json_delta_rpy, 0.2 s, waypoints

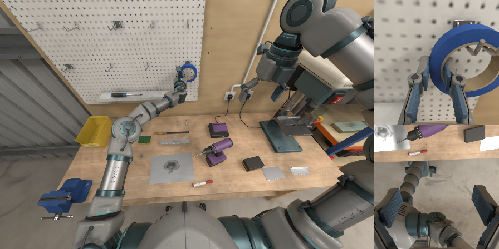R 376 -255 608, 0 0 -100, 0 -100 0, 96. L 818 -11 469, 100 -6 0, -6 -100 0, 19. Base. Camera 69 -8 871, 64 -4 -77, -6 -100 0

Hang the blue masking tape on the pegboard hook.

{"right": {"position": {"x": -0.1, "y": -0.1, "z": -0.1}}, "left": {"position": {"x": 0.3, "y": 0.4, "z": -1.4}, "rotation": {"roll": -0.1, "pitch": 0.0, "yaw": 0.0}, "grip": 0.00}, "base": {"forward": 0.0, "left": -0.1, "turn_left": 0.0}}
